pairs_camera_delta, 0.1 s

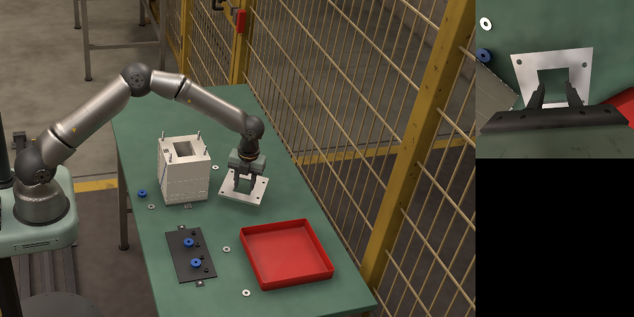R 20 86 1882, -9 79 61, 96 23 -15, 40. Base. Camera 1281, 10 -79 -61

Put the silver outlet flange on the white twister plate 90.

position x=-1 y=-42 z=-33 rotation rx=+0.4 ry=-3.1 rz=-2.4 grip=+11
